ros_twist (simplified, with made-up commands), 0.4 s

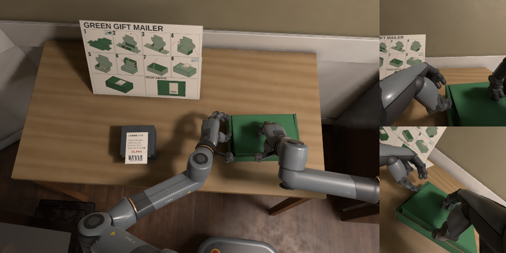R 512 25 110, -8 9 -99, 99 14 -6, 60, tips 17 10 124, 27 83 124, 6 91 124, -17 94 121. L 565 154 98, 41 -52 -75, -90 -33 -27, 37, tips 17 -19 123, 26 -74 124, 6 -73 125, -13 -40 67. Base. Camera 145 216 1213, 34 5 -94, 12 -99 -2

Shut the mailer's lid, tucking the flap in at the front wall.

right_twist: {linear: {x: -0.024, y: -0.004, z: -0.038}, angular: {x: -0.02, y: 0.11, z: 0.00}}
right_gripper: {position: 0.069}
right_thumb: {thumb_x: 0.000, thumb_y: -0.019, thumb_z: 0.000}
right_index: {index_x: 0.002, index_y: 0.018, index_z: 0.001}
right_middle: {middle_x: 0.000, middle_y: 0.008, middle_z: 0.002}
right_ring: {ring_x: 0.000, ring_y: -0.012, ring_z: 0.000}
left_twist: {linear: {x: 0.000, y: 0.000, z: 0.000}, angular: {x: 0.00, y: 0.00, z: 0.00}}
left_gripper: {position: 0.047}
left_thumb: {thumb_x: 0.000, thumb_y: -0.002, thumb_z: 0.002}
left_index: {index_x: 0.000, index_y: 0.000, index_z: 0.000}
left_middle: {middle_x: 0.000, middle_y: 0.000, middle_z: 0.000}
left_ring: {ring_x: 0.000, ring_y: 0.000, ring_z: 0.000}
cmd_vel: {linear: {x: 0.000, y: 0.000}, angular: {z: -0.002}}
